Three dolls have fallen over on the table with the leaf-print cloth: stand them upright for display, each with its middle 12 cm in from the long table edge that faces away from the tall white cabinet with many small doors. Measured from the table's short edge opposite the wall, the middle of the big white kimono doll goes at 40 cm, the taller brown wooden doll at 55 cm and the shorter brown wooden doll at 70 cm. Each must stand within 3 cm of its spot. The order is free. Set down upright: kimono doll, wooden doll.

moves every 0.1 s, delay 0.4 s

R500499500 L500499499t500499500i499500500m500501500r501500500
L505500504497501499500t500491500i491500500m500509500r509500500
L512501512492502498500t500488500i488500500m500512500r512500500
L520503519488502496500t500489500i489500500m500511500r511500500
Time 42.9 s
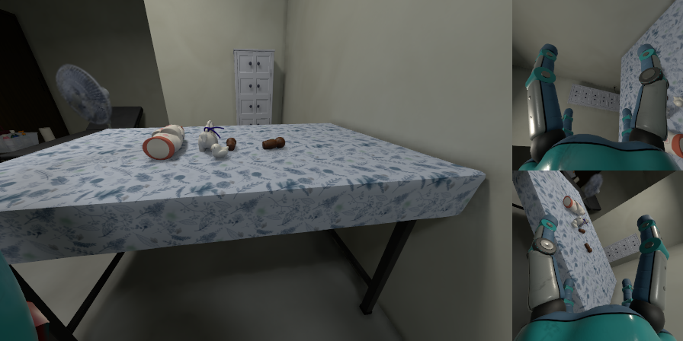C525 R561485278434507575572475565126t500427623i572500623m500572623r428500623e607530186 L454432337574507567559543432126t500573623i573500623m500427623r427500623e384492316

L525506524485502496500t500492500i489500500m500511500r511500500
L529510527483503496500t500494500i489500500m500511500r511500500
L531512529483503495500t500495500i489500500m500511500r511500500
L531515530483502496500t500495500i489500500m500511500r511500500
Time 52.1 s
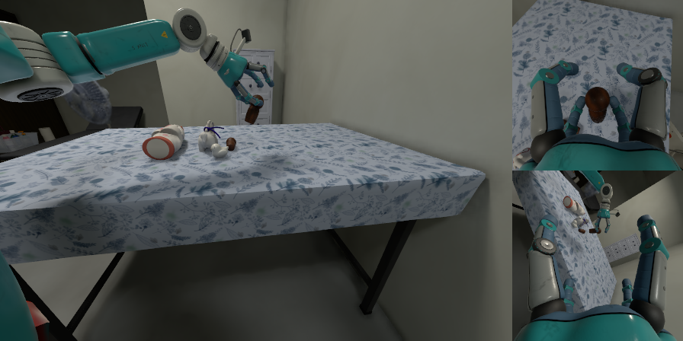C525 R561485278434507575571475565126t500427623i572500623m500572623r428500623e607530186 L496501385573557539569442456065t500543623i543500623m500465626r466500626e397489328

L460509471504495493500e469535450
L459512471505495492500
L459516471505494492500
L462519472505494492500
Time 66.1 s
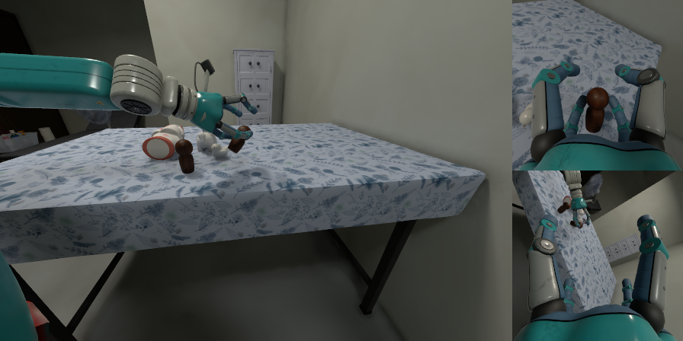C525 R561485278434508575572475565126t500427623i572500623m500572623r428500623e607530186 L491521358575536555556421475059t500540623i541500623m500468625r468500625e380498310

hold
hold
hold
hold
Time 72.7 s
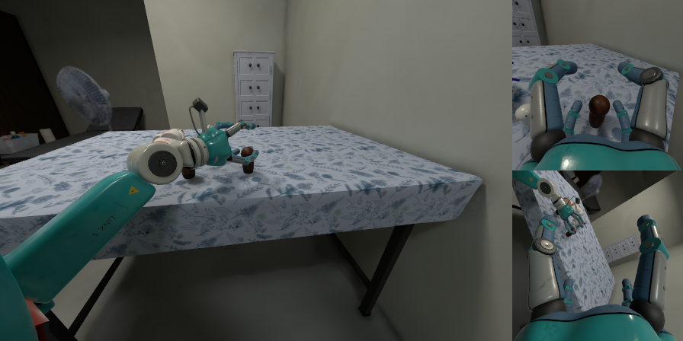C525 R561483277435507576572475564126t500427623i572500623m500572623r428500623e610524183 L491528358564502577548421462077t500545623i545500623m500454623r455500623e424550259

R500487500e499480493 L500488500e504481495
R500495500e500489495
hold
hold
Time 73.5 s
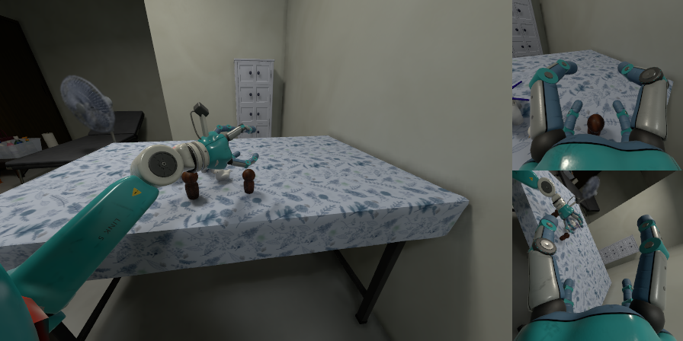C525 R562487278434508575572476565126t500427623i572500623m500572623r428500623e613524181 L492531358563502577549421462076t500545623i545500623m500455623r455500623e429554255

L492460504t500522500i522500500m500478500r478500500
L489455506499500501500t500522499i523500499m500478499r478500499
L485452509497498503500t500515499i515500499m500485499r485500499
L482451512495495506500
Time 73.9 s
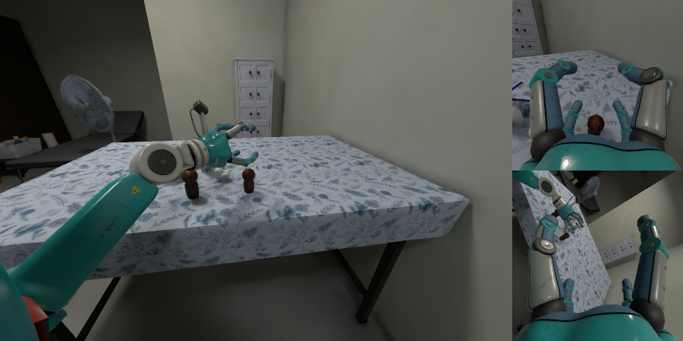C525 R562486278434507575572475565126t500427623i572500623m500572623r428500623e613524181 L491527358563502577548421462082t500548623i548500624m500452624r452500624e431554257

L477455515492493508500t500501500i502500500
L473461517489492509500
L471470518488491510500
L471477519487490510500
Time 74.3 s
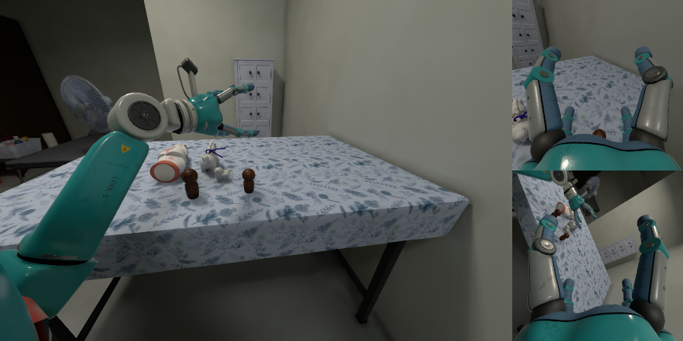C525 R562486278434507575572475565126t500427623i572500623m500572623r428500623e613524181 L486508362561506579552421466126t500573623i572500623m500428623r428500623e436553274

L472485518486491509500e483468550
L473491518486491509500e469466541
L473496517485491509500e462465533
L475499516485492508500e463465526
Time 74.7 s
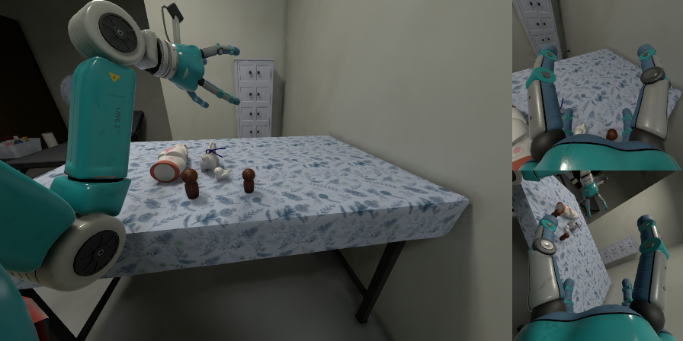C525 R562486278434507575572475565126t500427623i572500623m500572623r428500623e613524181 L474493370549527583565425486126t500573623i573500623m500427623r427500623e435543302

L476502516485492507500e466467520
L476505516485492507500e468467515
L477508516484493506500e470468511
L478510515484493506500e473469509
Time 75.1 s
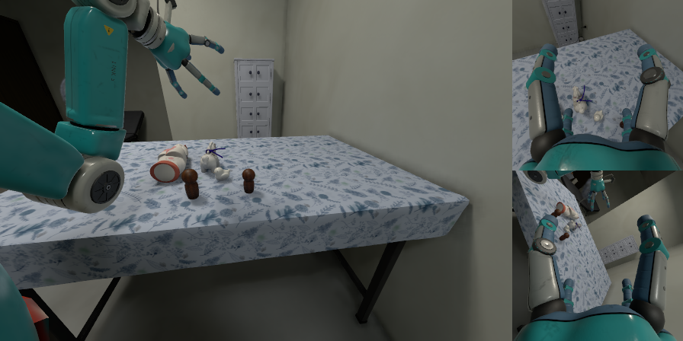C525 R562486278434507575572475565126t500427623i572500623m500572623r428500623e613524181 L462490377533550580574434511126t500572623i573500623m500427623r427500623e420528317

L479512515484493505500e476470507
L479514515483493504500e478470505
L479516514483494504500e481471503
L479518514483494503500e485472503
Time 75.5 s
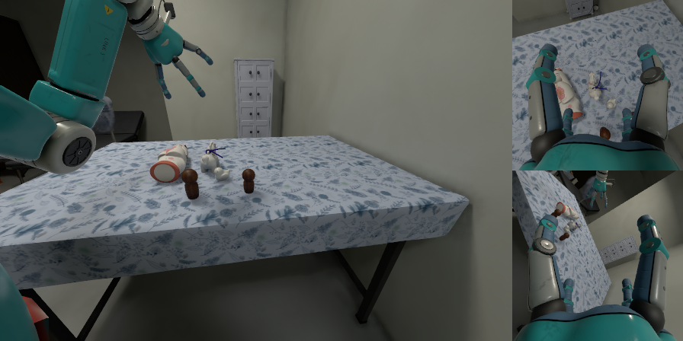C525 R562487278434507575572475565126t500427623i572500623m500572623r428500623e613524181 L451494384518570569577447534126t500572623i573500623m500427623r427500623e407514323

L480521514483494502500e489474503
L481524514483494502500e493476504
L482527514483494502500e498479505
L483530513483494501500e503482507
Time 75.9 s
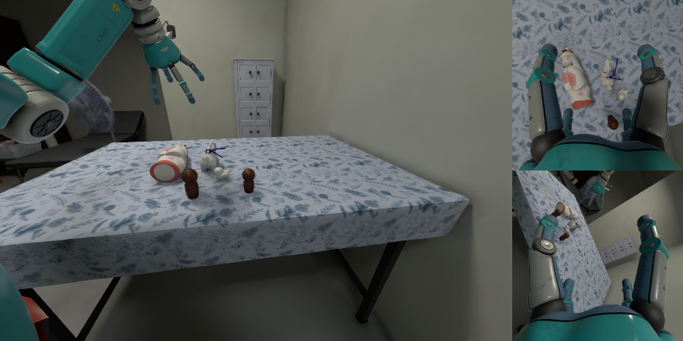C525 R562486278434507575572475565126t500427623i572500623m500572623r428500623e613523181 L442501390507586550576463553126t500572623i573500623m500427623r427500623e399501324

L484533512485494500500e506487507
L485533510487495500500e511496508
L489528507490496500500e513502508
L494523505493498500500
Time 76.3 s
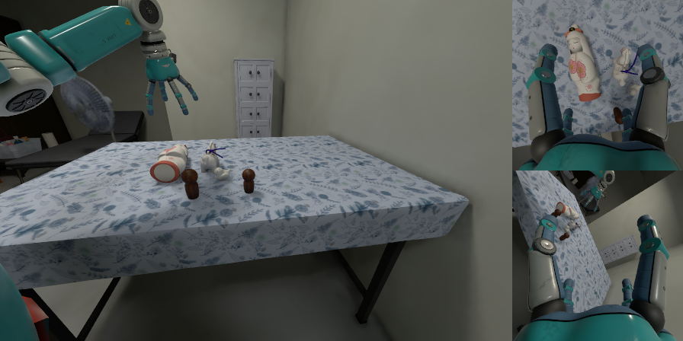C525 R562487278434507575572475565126t500427623i572500623m500572623r428500623e613524181 L433513396500597526571481568126t500572623i573500623m500427623r427500623e398491327

L497513503496499500500
L498505501
L499501500
hold
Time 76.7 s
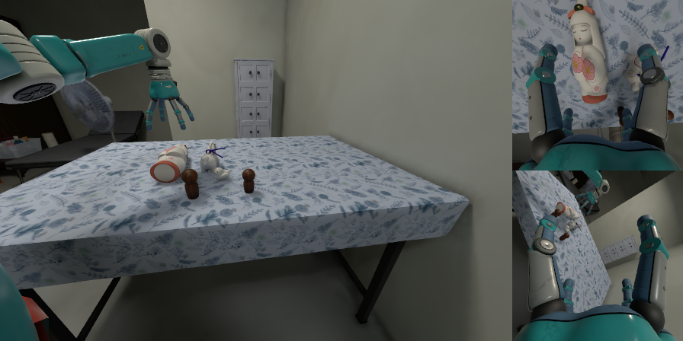C525 R562487278434508575572476565126t500427623i572500623m500572623r428500623e613524181 L428527400499600508566495575126t500572623i573500623m500427623r427500623e403491330

hold
hold
hold
Lt500502499i502500499m500498499r498500499
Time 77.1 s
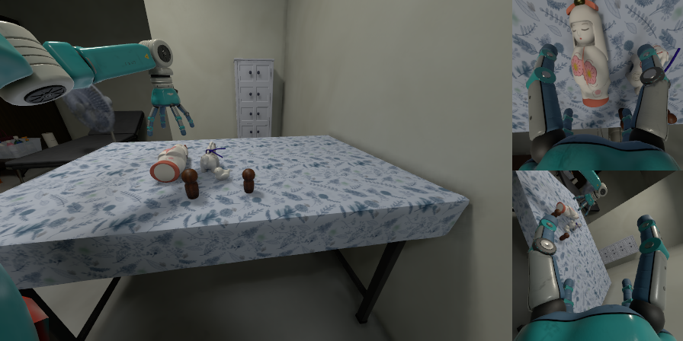C525 R562486278434507575572475565126t500427623i572500623m500572623r428500623e613524181 L427530400499600505566497575126t500572623i573500623m500427623r427500623e404491330

Lt500511495i511500495m500489495r489500495
Lt500523486i522500486m500478486r478500486
Lt500527480i527500479m500473479r473500479
Lt500521481i522500480m500478480r478500480
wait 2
Lt500504496
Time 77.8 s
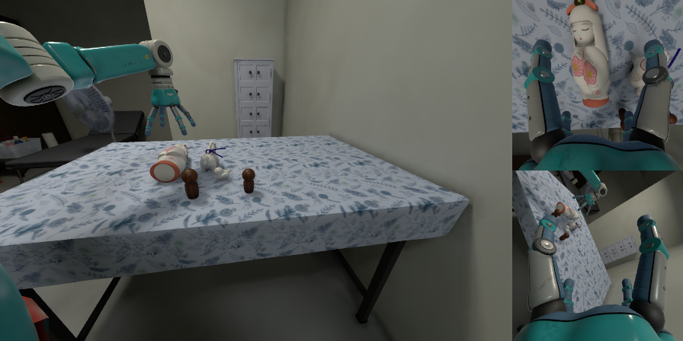C525 R562486278434507575572475565126t500427623i572500623m500572623r428500623e613524181 L427530400499600505566497575126t500589614i587500616m500413616r413500616e404491330

hold
L498502499500499500500t500498502i497500503m500503503r503500503
L492510500500497499500t500488509i491500507m500509507r509500507
L489520502500495499500t500489508i492500506m500508506r508500506
L491531501499496500500t500497501i496500502m500504502r504500502
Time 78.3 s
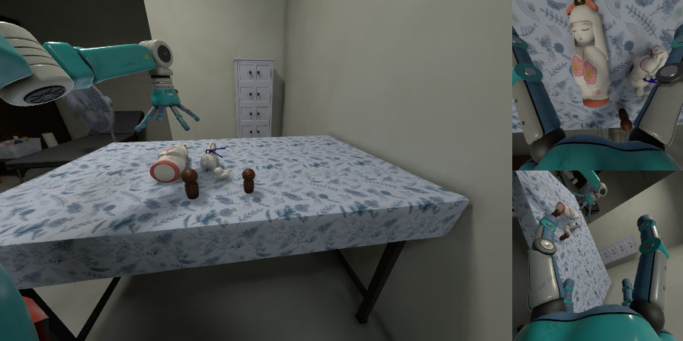C525 R562486278434507575572475565126t500427623i572500623m500572623r428500623e613524181 L427530400499600505566497575126t500602603i602500602m500398602r398500602e404491330

L495537501500498500500i500500499m500500499r500500499
L496538500t500503495i502500497m500498497r498500497
L498536500t500498500i514500486m500486486r486500486
L499531500t500499500i504500496m500496496r496500496
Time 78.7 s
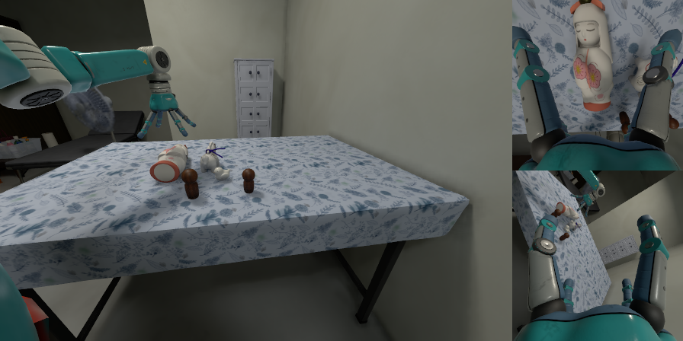C525 R562486278434507575572475565126t500427623i572500623m500572623r428500623e613524181 L424537401500600505562496579126t500587616i592500612m500408612r408500612e404494329

L500523500t500498501i512500488m500488488r488500488
L500516499t500497503i499500500m500501500r501500500
L500510499i497500501m500503501r503500501
Lt500498502i494500504m500506504r506500504
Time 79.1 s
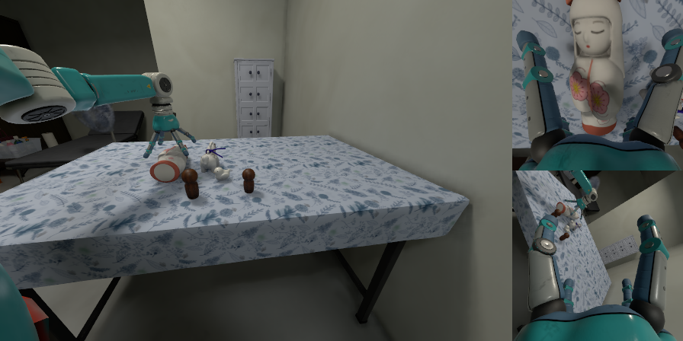C525 R562486278434507575572475565126t500427623i572500623m500572623r428500623e613524181 L423553401499600505561496579126t500591611i595500610m500405610r405500609e405500328

Li498500500m500502500r502500500
L499499500i502500497m500496495r488500487
Li503500496m500486486
Li503500496
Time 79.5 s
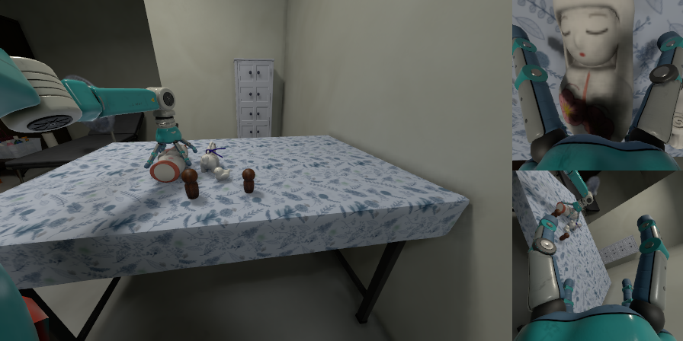C525 R562486278434507575572475565126t500427623i572500623m500572623r428500623e613524181 L423560401499600505561496579126t500588613i593500611m500407611r407500611e406502328

Li506500494
Lt500488507i501500500m500506506r507500507
Lt500497502i513500487m500498498r497500497
Lt500495503i508500492m500500499r499500499
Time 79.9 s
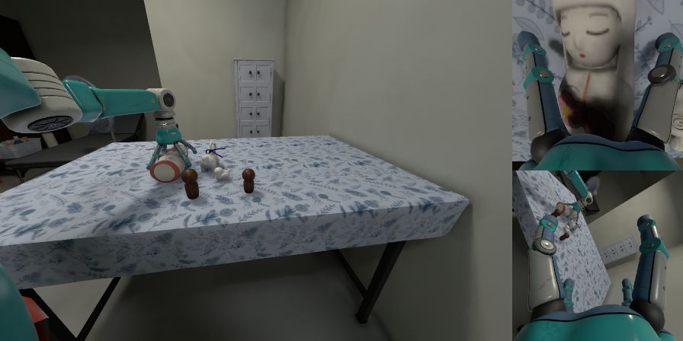C525 R562486278434508575572475565126t500427623i572500623m500572623r428500623e613524181 L422560401499600505561496579126t500588613i590500614m500404608r401500606e406502328

Lt500498502i504500496m500498498r499500499
Lt500497502i498500501m500502501
Lt500497502i495500504m500505504r502500502
Lt500497502i495500503
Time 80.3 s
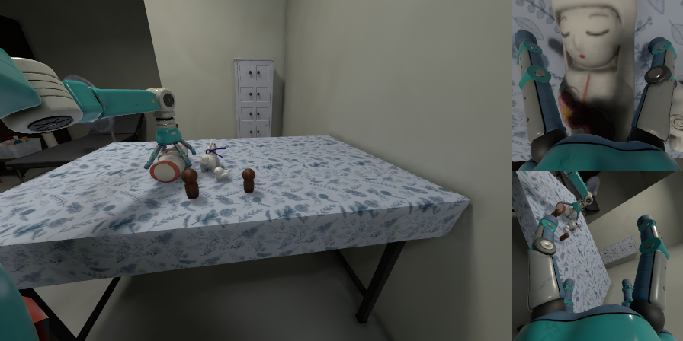C525 R562486278434507575572475565126t500427623i572500623m500572623r428500623e613524181 L423560401499600505561496579126t500582617i596500609m500402607r401500606e406502328

Li495500503m500506504r501500501
Lt500498501i495500503m500505504r502500501
Lt500498501i495500503m500505503r497500496
Li495500504m500505503r496500496
Li495500504
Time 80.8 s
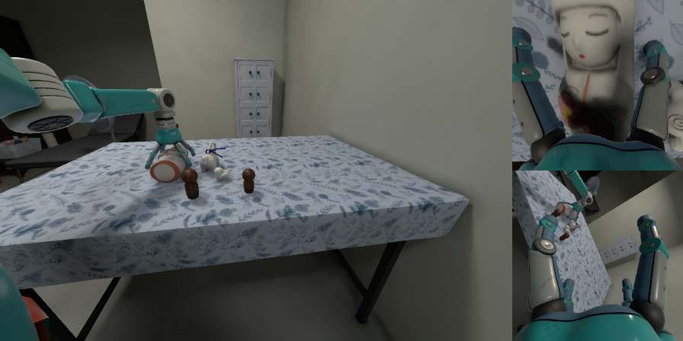C525 R562486278434507575572475565126t500427623i572500623m500572623r428500623e613524181 L423560401499600505561496579126t500577621i591500611m500407610r402500607e406502328

Li495500504m500505504
Li494500504m500505504
Li494500504m500505504r499500499
Lt500504498i494500504m500506504
Li494500503m500506504r499500498
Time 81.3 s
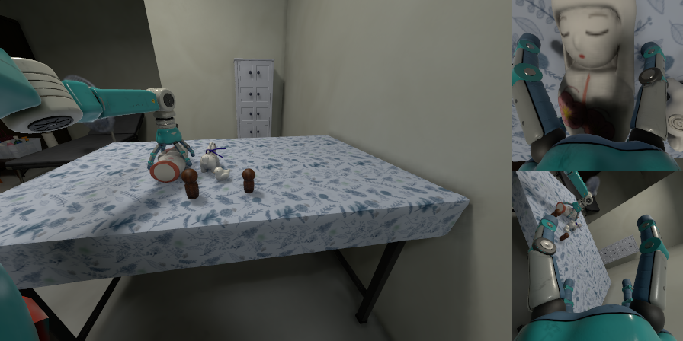C525 R562486278434507575572475565126t500427623i572500623m500572623r428500623e613524181 L423560401499600505561496579126t500576621i586500615m500412613r399500603e406502328

Lt500504498i494500504m500506504
Li495500503m500506504r498500498
Li495500502m500507503r496500496
Li493500502m500502501
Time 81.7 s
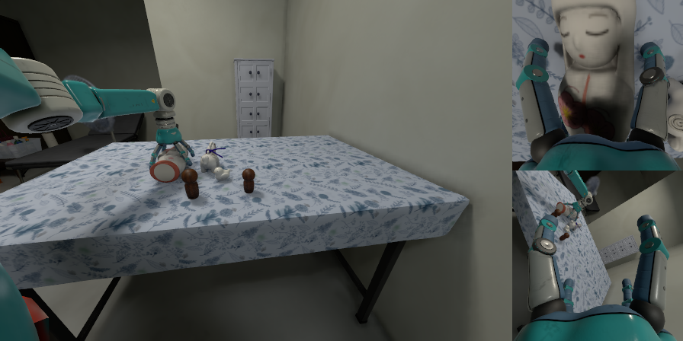C525 R562486278434507575572475565126t500427623i572500623m500572623r428500623e613524181 L423560401499600505561496579126t500578621i579500619m500418618r398500603e406502328

Li494500501
Li495500500
Li496500500
Li496500500
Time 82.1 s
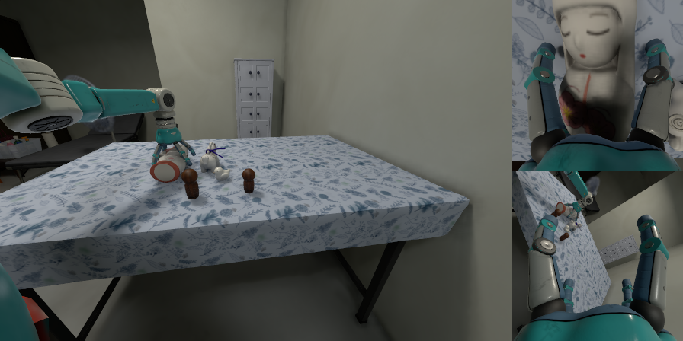C525 R562486278434507575572475565126t500427623i572500623m500572623r428500623e613524181 L423560401499600505561496579126t500580619i573500623m500425622r397500602e406502328

Li496500500
Li496500500
Li496500500
Li496500500
Li496500500
Li496500500
Li496500500
Li496500500
Lt500498501i499500500m500504502r500500501
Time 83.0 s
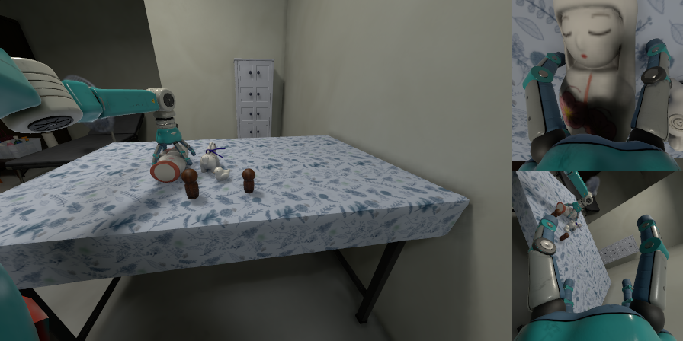C525 R562486278434507575572475565126t500427623i572500623m500572623r428500623e613524181 L423560401499600505561496579126t500580619i557500623m500424621r396500601e406502328

Lt500486505i480500500m500524507r511500511
Lt500472508i460500494m500546506r525500520
Lt500462506i447500485m500561498r539500524
Lt500468503i453500484m500548494r537500520
Lt500468502i453500483m500538495r529500514
Lt500467502i453501483m501535496r526501512
Li453501483m501535496r524501512
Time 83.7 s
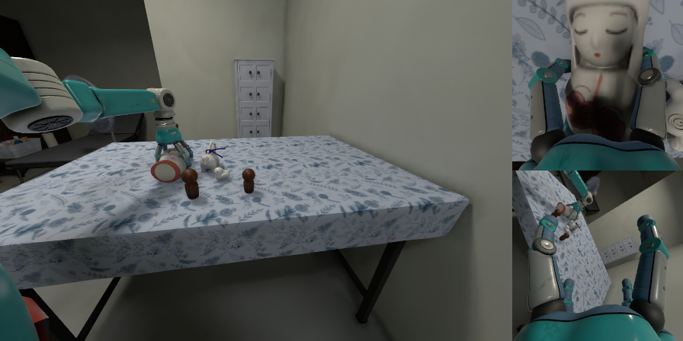C525 R562486278434507575572475565126t500427623i572500623m500572623r428500623e613524181 L422560401499600505561496579105t500568624i547500624m500449628r411500614e406502328

Lt500468503i453502483m502535496r523502511
Li453502483m502535496r521503511
Li453503483m503535496r520503510
L500499499t501467503i453503483m503535496r519504510
L500497499t501467503i453504483m504535496r518504510
L500495500t501467503i453504483m504535496r516505509
L499495500t501467503i453505483m505535496r515505509
Lt501467503i453505483m505535496r514505508
Lt501466503i453505483m505535497r513506508
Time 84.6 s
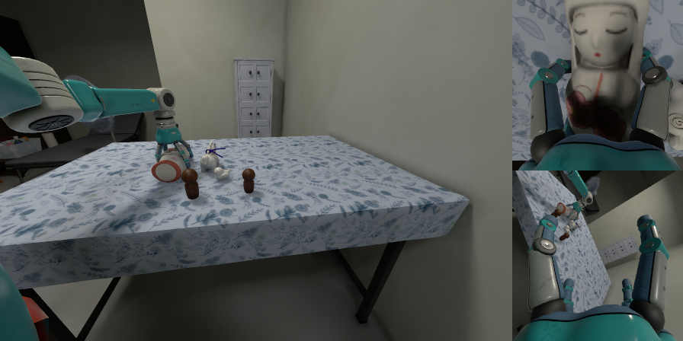C525 R562486278434507575572475565126t500427623i572500623m500572623r428500623e613524181 L423560401500600505561497579104t500568624i547500624m500451627r413500615e406502328

Lt501466502i452505482m506534496r512506507
Lt501466502i452506482m506534496r510506506
Lt501466503i453506483m506534497r509506506
Lt501466503i453506483m506533497r508507506
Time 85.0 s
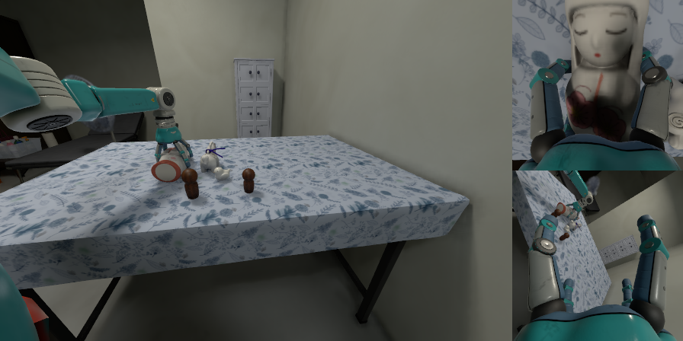C525 R562486278434508575572475565126t500427623i572500623m500572623r428500623e613524181 L422560401499600505561496579104t500568624i547500624m500451627r412500614e406502328

Lt501466503i453507483m507533497r508507506
Lt501466503i452507482m507532497r509506506
Lt501466503i452507482m507532497r509506506
Lt501466503i453507482m507532497r509506506
Lt501465503i454508483m507531497r508506506
L500496499t501465502i454508483m507531497r508506505
L500494499t501465502i454509483m507531497r508506505
L500493499t501465503i454509483m508530498r508506506
Lt501465502i453509482m508530497r508506505
Lt501465503i453510483m508530498r507506506
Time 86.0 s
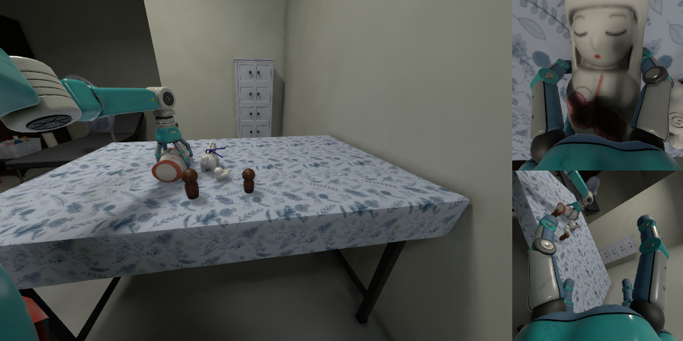C525 R562486278434508575572475565126t500427623i572500623m500572623r428500623e613524181 L422559401499600505561496579104t500568623i546500624m500451627r409500613e406502328

Lt501465503i454510483m508530498r507506505
Lt501465503i455511484m508529498r507505505
Lt501465503i455511484m508529498r507505505
Lt501465502i454511483m508528498r507505505
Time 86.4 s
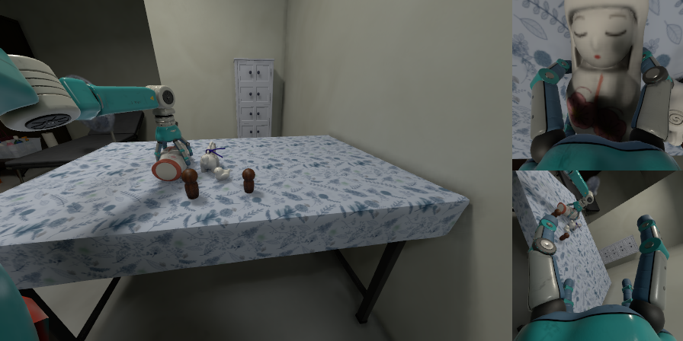C525 R562486278434508575572475565126t500427623i572500623m500572623r428500623e613524181 L423558401499600505561496579103t500568623i546500624m500451627r411500613e406502328

Lt501465502i454511483m507528498r507505505
Lt501466503i454511483m507528499r507505506
Lt501466503i454512483m507527499r507506506
Lt501466503i454512483m507527499r507506507
Lt501466502i453512482m507527498r508506506
Lt501466502i452512481m507527498r508506506
Lt501481503i469504493m503515500r502502502
Lt500498501i498501500m500500501r496500498
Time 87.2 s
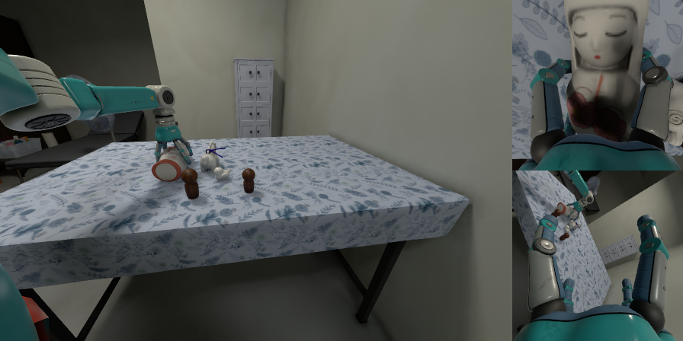C525 R562486278434508575572475565126t500427623i572500623m500572623r428500623e613524181 L423558401499600505561496579104t500568623i546500624m500450628r402500607e406502328

Lt500501501i503500500m500497501r496500497
Lt500501501i504500500m500496501r498500498
Lt500501501i503500500m500497501
Lt500508497i510500500m500487498r498500498
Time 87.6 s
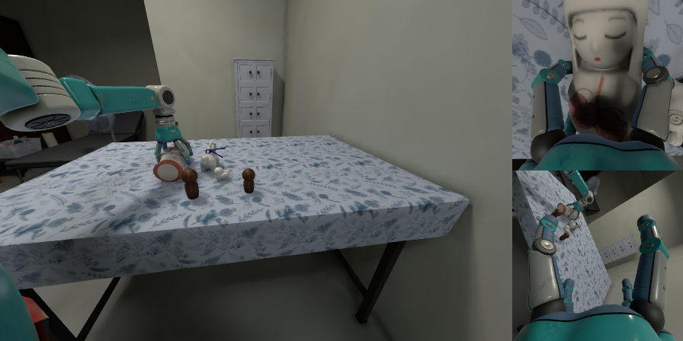C525 R562486278434508575572475565126t500427623i572500623m500572623r428500623e613524181 L423558401499600505561496579105t500570623i546500625m500451628r402500607e406502328

Lt500517490i530500495m500473490r496500496
Lt500522484i544500483m500463483r495500495
Lt500518486i537500482m500468482r496500495
Lt500510491i521500486m500480486r497500496
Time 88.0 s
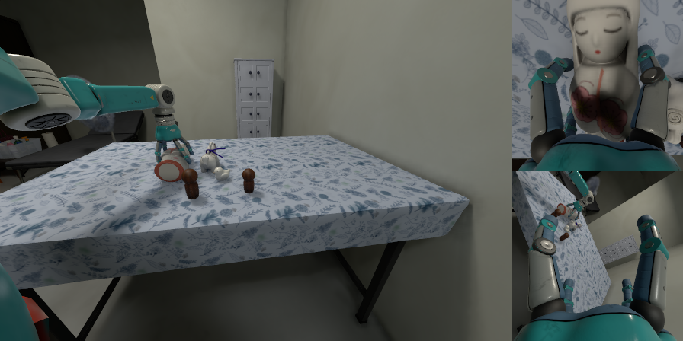C525 R562486278434507575572475565126t500427623i572500623m500572623r428500623e613524181 L423558401499600505561496579116t500574623i552500625m500444628r401500606e406501328

Lt500503497m500490492
Lr498500497
hold
hold
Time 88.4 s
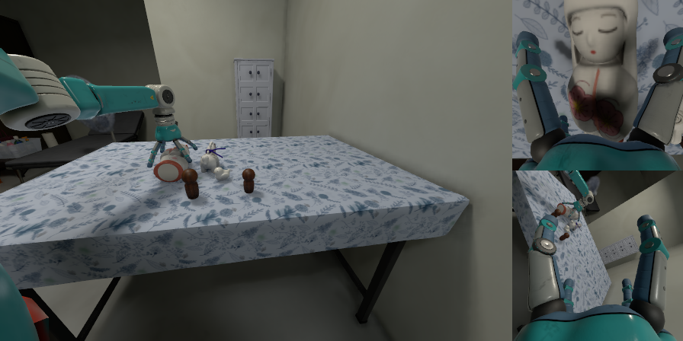C525 R562486278434507575572475565126t500427623i572500623m500572623r428500623e613524181 L423558401499600505561496579126t500596607i595500609m500408611r397500602e406501328

hold
L504499500500498500500
L508499500500497500500
L506499500500498500500
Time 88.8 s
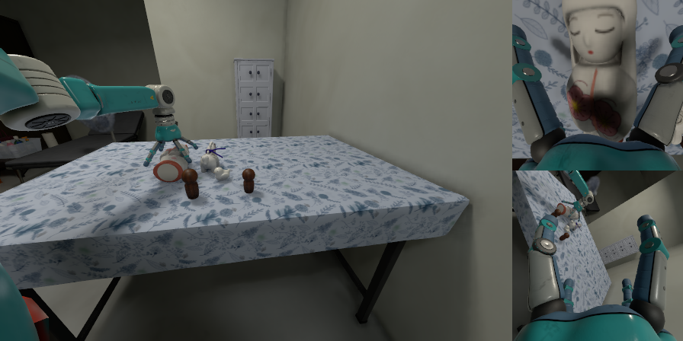C525 R562486278434507575572475565126t500427623i572500623m500572623r428500623e613524181 L423558401499600505561496579126t500596606i597500607m500403607r398500603e406501328

hold
Lr497500497
Lr499500499
Lr501500501
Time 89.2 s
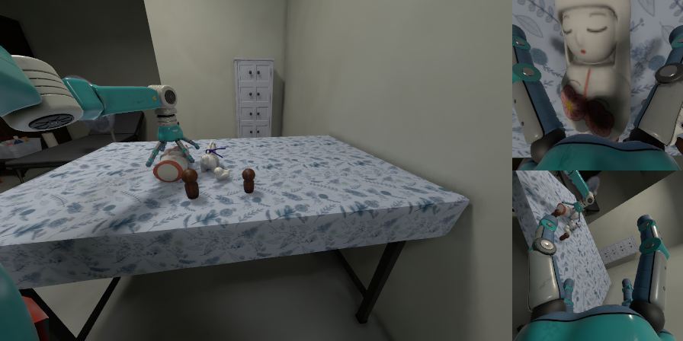C525 R562486278434507575572475565126t500427623i572500623m500572623r428500623e613524181 L425558401499600505559496581126t500596606i597500607m500403607r398500603e407502328

Lr504500504
Lr505500505
L499500499
hold
L500499499
hold
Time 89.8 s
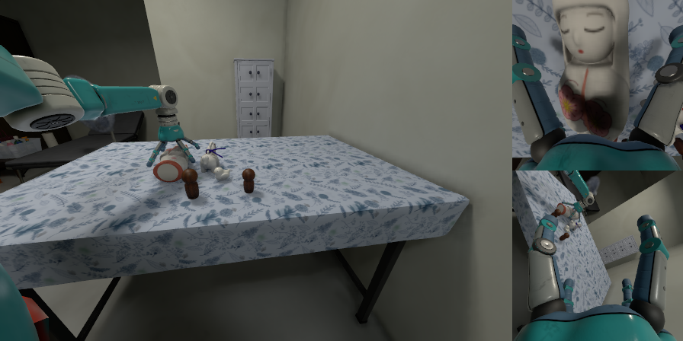C525 R562486278434507575572475565126t500427623i572500623m500572623r428500623e613524181 L425558401499600505559496581126t500596606i597500607m500403607r400500605e407502328

hold
Lt500496504i496500503m500502502r504500503
hold
Li496500503m500502501r504500503
Lt500499500i496500502m500500499r504500502
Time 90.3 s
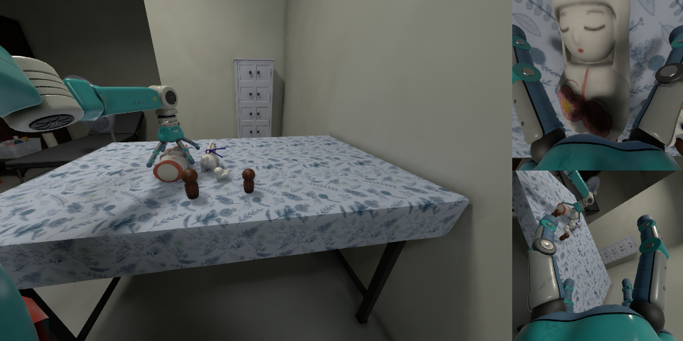C525 R562486278434507575572475565126t500427623i572500623m500572623r428500623e613524181 L425558401499600505559496581126t500596606i597500607m500403607r402500607e407502328

Li496500502m500501499r504500502
Lt500498501i496500502m500503501r504500502
Lt500495504i496500503m500506503r505500503
Li495500504m500505504r505500504
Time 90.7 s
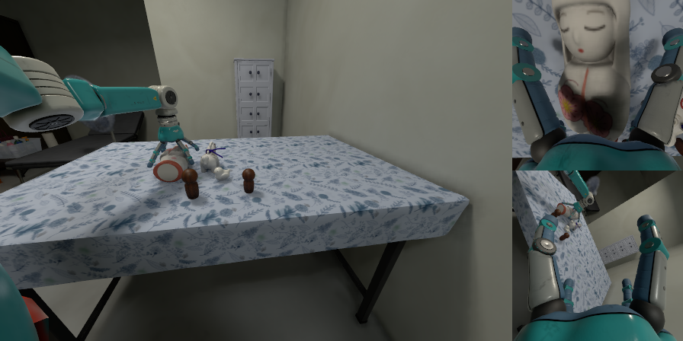C525 R562486278434507575572475565126t500427623i572500623m500572623r428500623e613524181 L425558401499600505559496581126t500592610i593500611m500405609r407500610e407502328

Lt500495504i495500504m500505504r505500504
Lt500495504i494500504m500505504r505500504
Lt500495504i494500504m500506504r505500504
Lt500495504i494500504m500506504r505500504
Lt500495504i495500504m500506504r506500504
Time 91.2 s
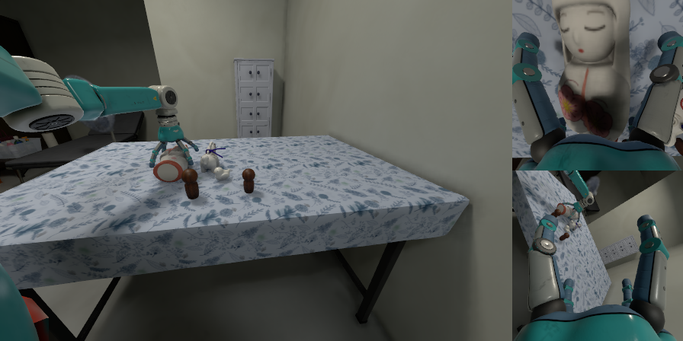C525 R562486278434507575572475565126t500427623i572500623m500572623r428500623e613524181 L425558401499600505559496581126t500588613i587500614m500411613r413500614e407502328

Lt500494503i494500503m500505503r508500504
Lt500494503i493500504m500505503r508500504
Lt500495503i492500503m500505503r507500503
Lt500497502m500505503r501500500
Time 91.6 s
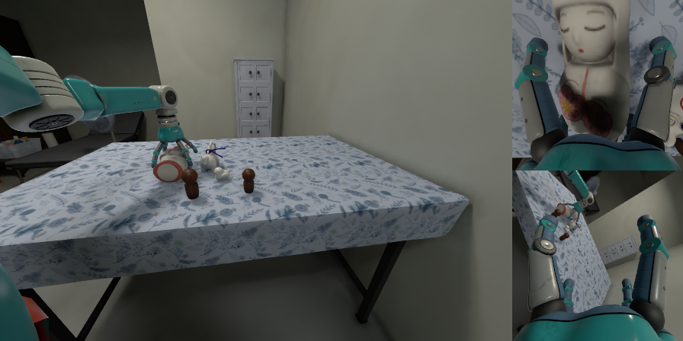C525 R562486278434507575572475565126t500427623i572500623m500572623r428500623e613524181 L425558401499600505559496581126t500582618i580500619m500418618r419500619e407502328

Lt500497502i495500501m500505503
Lt500497501i495500500m500500499
Lt500496501m500499500r499500500
Lt500496500i496500499
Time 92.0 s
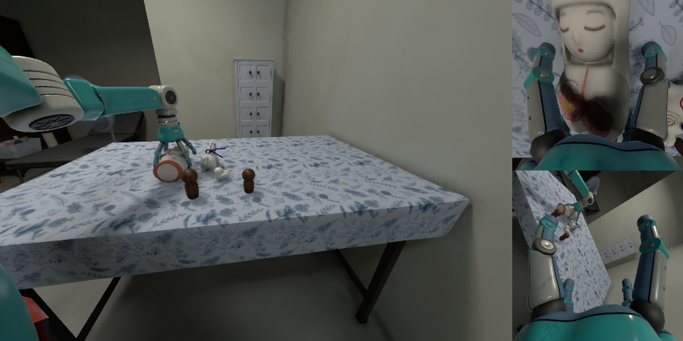C525 R562486278434507575572475565126t500427623i572500623m500572623r428500623e613524181 L425558401499600505559496581126t500576622i573500623m500423621r425500622e407502328

Lt500497500i496500500r499500500
Lt500496500i496500500m500501500
Lt500496500i495500500
Li495500500
Lt500498500i501500500
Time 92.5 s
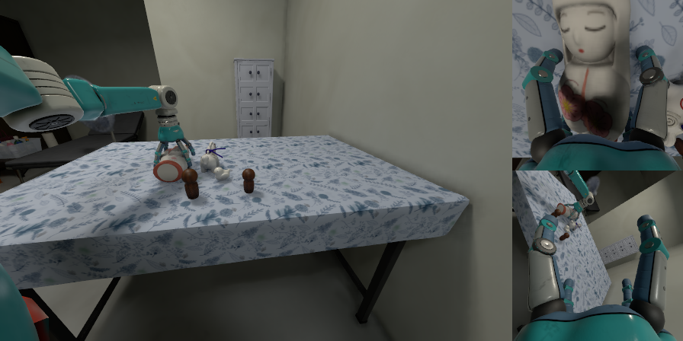C525 R562486278434507575572475565126t500427623i572500623m500572623r428500623e613524181 L425558401499600505559496581126t500568623i563500623m500423621r423500621e407502328

Lt500498500i501500500
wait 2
Lt500499500
hold
Lt500500501i494500501m500506502r508500503
Lt500488502i476500501m500524506r526500507
Lt500473501i456500496m500544506r547500506
Lt500464497i444500487m500557498r562500499
Lt500465497m500553498
Lm500550498
